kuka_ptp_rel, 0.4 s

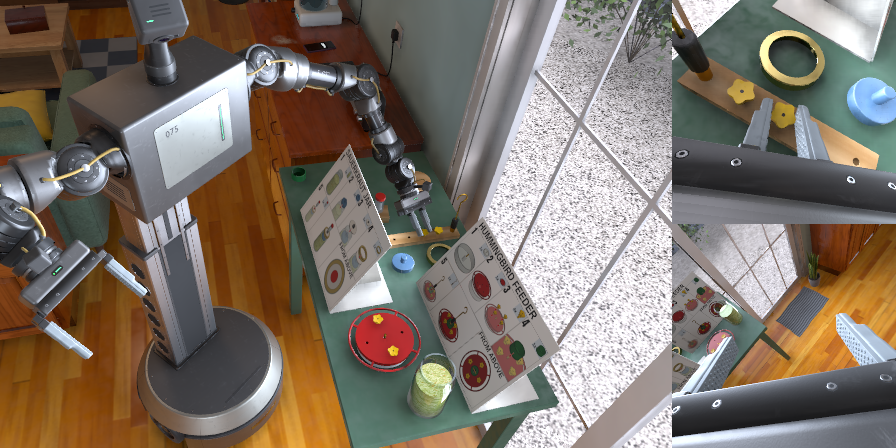R joints 40 104 3 137 -65 9 -41, 420 -440 591, 78 17 -60, 15 -98 -9, 110. L joints 36 65 -92 70 14 10 -103, 518 538 36, 72 -27 -64, -34 -94 0, 26. Torso joints 933. Camera 941 -637 1324, -37 57 -73, 80 59 6

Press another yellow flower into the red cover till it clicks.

R: PTP_REL {A1 -0.03, A2 -0.07, A3 -0.06, A4 -0.13, A5 -0.01, A6 -0.02, A7 -0.15}
L: PTP_REL {A1 5.03, A2 4.35, A3 1.06, A4 11.99, A5 -5.81, A6 -7.81, A7 -0.96}
L: GRIP(16.0)
